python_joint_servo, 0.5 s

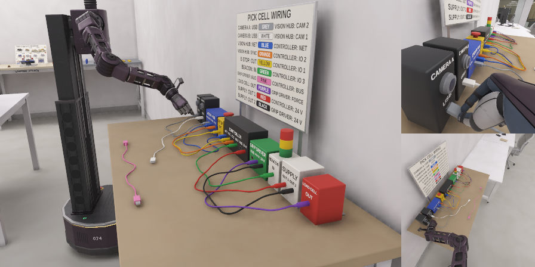R joints 30 50 -53 79 3 -56 139, 556 -382 46, 58 13 -80, 23 -97 0, 0, tips 12 31 104, 14 44 104, 5 36 58, -8 34 52, -18 33 47. Torso joints 803. Base. Camera 522 -1882 417, 5 95 -30, 100 -5 -2
arm.servo_j([0.519, 0.870, -0.931, 1.385, 0.052, -0.981, 2.418])
arm.gripper.move(0.000)
arm.move_thumb(0.012, 0.031, 0.104)
arm.move_index(0.014, 0.044, 0.104)
arm.move_middle(0.005, 0.036, 0.058)
arm.move_ring(-0.008, 0.034, 0.052)
arm.move_little(-0.018, 0.033, 0.047)
torso.move(0.803)
base.move(0.000, 0.000, 0.000)

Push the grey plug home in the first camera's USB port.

arm.servo_j([0.533, 0.852, -0.932, 1.355, 0.055, -0.970, 2.406])
arm.gripper.move(0.003)
arm.move_thumb(0.012, 0.030, 0.105)
arm.move_index(0.012, 0.055, 0.107)
arm.move_middle(0.005, 0.036, 0.062)
arm.move_ring(-0.009, 0.034, 0.055)
arm.move_little(-0.018, 0.033, 0.049)
base.move(0.000, 0.000, 0.001)
